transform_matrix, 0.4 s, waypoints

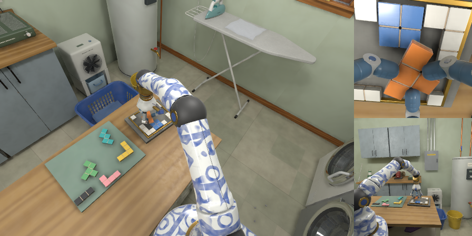R 586 -268 57, -2 1 -100, 53 85 0, 29, tips 0 -25 132, 17 10 133, -19 11 133. Base. Camera 175 130 805, 32 -52 -79, -78 -62 9
matrix: -0.848 0.529 -0.017 0.586 0.529 0.849 0.006 -0.268 0.018 -0.004 -1.000 0.057; gripper: 0.029; thumb: 0.000 -0.025 0.132; index: 0.017 0.010 0.133; middle: -0.019 0.011 0.133
base: 0.000 0.000 0.000

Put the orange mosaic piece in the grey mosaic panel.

matrix: -0.986 0.166 -0.015 0.569 0.166 0.986 0.009 -0.313 0.016 0.006 -1.000 0.049; gripper: 0.014; thumb: 0.000 -0.020 0.130; index: 0.008 0.005 0.127; middle: -0.009 0.007 0.127
